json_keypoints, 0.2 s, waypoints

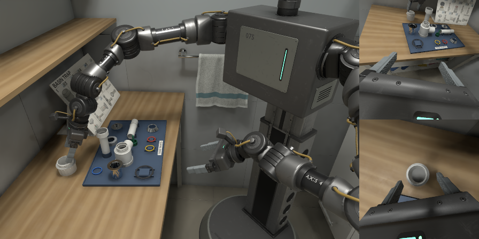R 725 -387 87, 44 -12 -89, -22 -97 3, 87. L 398 6 159, 43 -75 -50, -87 -50 0, 110. Base. Camera 815 502 729, -48 -69 -54, -81 58 -2
{"right": {"points": [672.3, -372.2, 194.1, 736.8, -334.8, 86.0, 713.1, -439.1, 88.7]}, "left": {"points": [346.1, 95.9, 218.7, 341.6, -26.7, 159.0, 454.3, 38.0, 158.9]}, "base": [0.0, 0.0, 0.000]}

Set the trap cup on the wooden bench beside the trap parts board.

{"right": {"points": [675.6, -372.7, 189.2, 744.1, -335.5, 83.4, 716.6, -438.9, 83.4]}, "left": {"points": [346.2, 96.0, 218.6, 341.6, -26.7, 159.0, 454.3, 38.0, 158.9]}}
